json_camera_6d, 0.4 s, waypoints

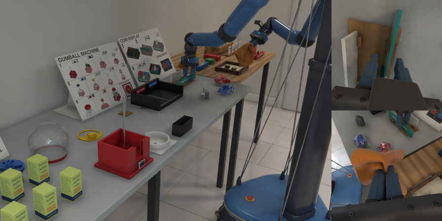R 492 -372 2294, -70 70 -16, -58 -42 69, 7. L 134 -196 2250, -4 92 39, 86 23 -45, 35. Base. Camera 1508, 4 -92 -39
{"right": {"position": [0.492, -0.372, 2.294], "rotation": [-0.416, -0.577, -0.703, -0.583, -0.424, 0.693], "gripper": 0.007}, "left": {"position": [0.134, -0.196, 2.250], "rotation": [0.503, -0.318, 0.804, 0.863, 0.228, -0.450], "gripper": 0.035}, "base": [0.000, 0.000, 0.000]}

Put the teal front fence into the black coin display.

{"right": {"position": [0.492, -0.372, 2.294], "rotation": [-0.414, -0.575, -0.705, -0.585, -0.426, 0.690], "gripper": 0.004}, "left": {"position": [0.134, -0.196, 2.250], "rotation": [0.503, -0.318, 0.804, 0.863, 0.229, -0.450], "gripper": 0.002}, "base": [0.000, 0.000, 0.000]}
